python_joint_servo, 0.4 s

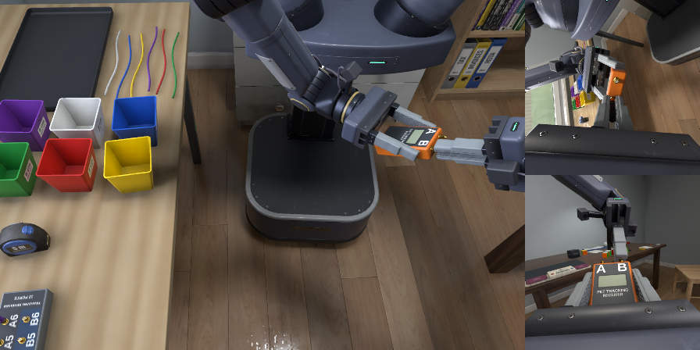R joints 0 71 10 122 133 79 -28, 437 87 188, 57 82 6, 82 -57 0, 60. L joints 11 53 8 73 18 88 -34, 475 113 213, -48 -69 -55, 23 50 -83, 8. Torso joints 538. Camera 882 -180 733, -55 0 -83, -3 100 2
right.servo_j([0.002, 1.236, 0.166, 2.133, 2.327, 1.374, -0.485])
right.gripper.move(0.060)
left.servo_j([0.200, 0.931, 0.145, 1.273, 0.317, 1.530, -0.594])
left.gripper.move(0.008)
torso.move(0.538)

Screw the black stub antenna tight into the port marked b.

right.servo_j([0.001, 1.235, 0.167, 2.134, 2.330, 1.374, -0.485])
right.gripper.move(0.050)
left.servo_j([0.321, 0.958, 0.363, 1.271, 0.171, 1.504, -1.366])
left.gripper.move(0.000)
